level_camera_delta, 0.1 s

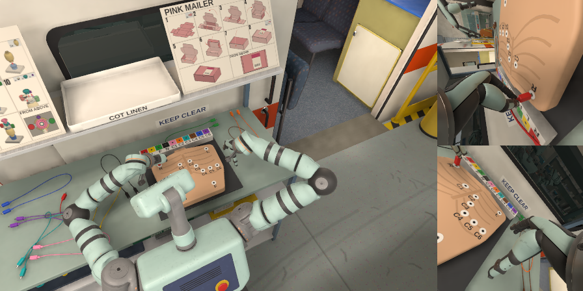R 35 964 757, 0 100 0, -44 0 90, 81, tips 13 -10 103, 18 89 104, 3 90 105. L -282 1001 767, -29 75 59, -92 -5 -39, 0, tips 12 -32 105, 14 -43 106, 5 -37 57. Base. Camera 1096, -1 76 65, 100 2 0

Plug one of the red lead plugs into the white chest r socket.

R500500500500500500500 L500504498500500500500t504476490i505524488m500500498 B500500500
